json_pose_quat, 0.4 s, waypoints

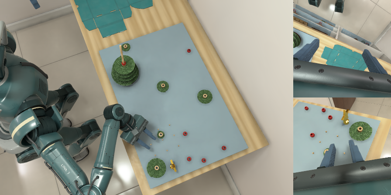R 365 -479 86, 29 -71 -65, -93 -37 0, 34. L 288 209 345, 0 0 -100, 0 100 0, 110. Base. Camera 259 -613 1116, 19 27 -94, 82 -58 0
{"right": {"position": [0.365, -0.479, 0.086], "rotation": [0.233, 0.752, -0.509, 0.348], "gripper": 0.034}, "left": {"position": [0.288, 0.209, 0.345], "rotation": [0.000, 0.000, -1.000, 0.001], "gripper": 0.110}, "base": [0.000, 0.000, 0.000]}

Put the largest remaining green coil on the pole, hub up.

{"right": {"position": [0.333, -0.573, 0.063], "rotation": [0.266, 0.702, -0.572, 0.331]}, "left": {"position": [0.287, 0.209, 0.345], "rotation": [0.000, 0.000, -1.000, 0.000]}}
